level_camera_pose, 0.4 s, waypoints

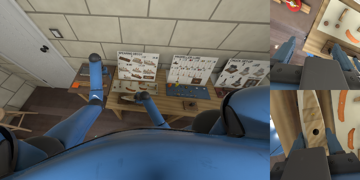R 9 800 349, -27 91 31, 11 -29 95, 53. L -270 653 480, 0 100 0, 99 0 15, 94. Camera 863, 0 87 49, 100 0 0
R502700337473591531511471595053 L432663370500600500599500515094

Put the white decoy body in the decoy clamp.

R502703337473591531511471595043 L433663370
